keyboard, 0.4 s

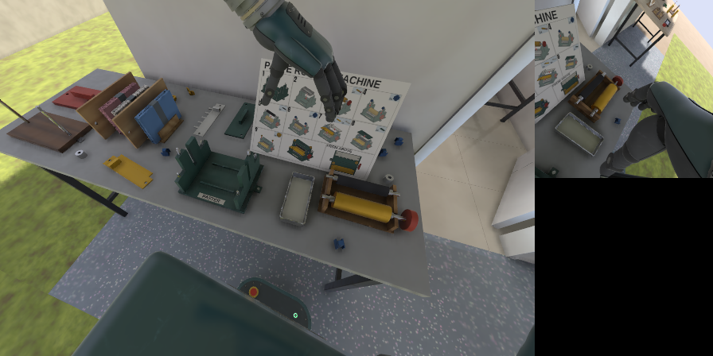R 53 207 295, -1 100 0, 98 1 -18, 96, tips 15 -10 124, 21 102 125, 4 104 125, -12 104 122, -28 102 104. Base. Head 25 57. Camera 546, 0 84 55, 100 0 0

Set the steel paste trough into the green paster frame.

> d22 f30 s12 e33
